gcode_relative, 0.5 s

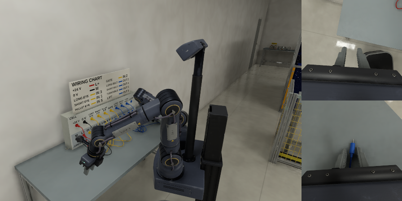R 290 -607 17, -48 -52 -71, -74 68 0, 26. L 407 408 255, 37 -8 -93, -21 -98 0, 26. Base. Camera -49 1029 890, 24 -90 -37, -96 -27 2

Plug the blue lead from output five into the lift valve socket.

T1 G91 G1 X0.0 Y0.0 Z0.0 A0.0 B0.0 C0.0 S0.0
